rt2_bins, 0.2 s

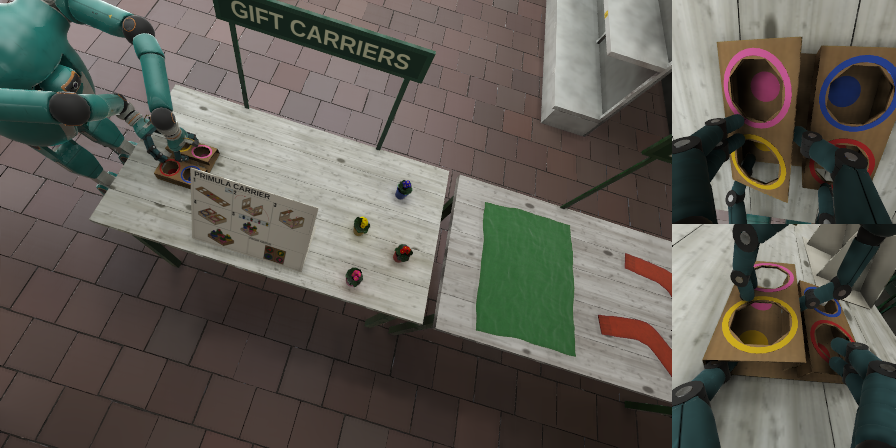R 472 -8 40, 80 -19 -58, 5 -93 37, 101, tips 0 -60 146, 12 59 147, -12 59 147. L 550 -8 58, 1 9 -100, 2 -100 -9, 50, tips 0 16 145, 12 -51 146, -12 -51 146. Base. Camera 1196 -585 1240, 0 39 -92, 95 30 12

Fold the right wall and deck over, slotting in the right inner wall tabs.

0 128 128 128 128 128 128 39 128 128 128 128 128 128 128 128 128 128 131 127 128 128 128 185 128 128 128 128 128 128 128 128 128 128 128 128
